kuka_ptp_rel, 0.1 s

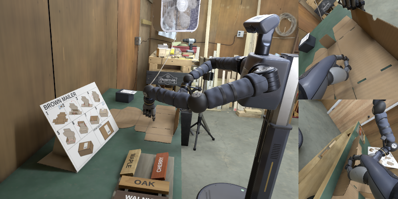R joints 76 62 -101 115 94 -30 -57, 462 -155 50, 34 8 -94, -5 100 7, 0, tips 33 78 94, 26 106 123, 5 40 64, -10 38 59, -22 37 55. L joints 67 20 -73 60 88 -69 -52, 610 79 23, -1 18 -98, -8 98 18, 0, tips 32 -78 95, 29 -110 121, 5 -40 64, -10 -37 59, -22 -37 55. Torso joints 693. Base. Camera 417 1315 579, 16 -94 -31, -98 -19 6

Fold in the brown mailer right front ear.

R: PTP_REL {A1 -2.07, A2 2.51, A3 1.48, A4 -1.10, A5 4.23, A6 0.21, A7 -6.89}
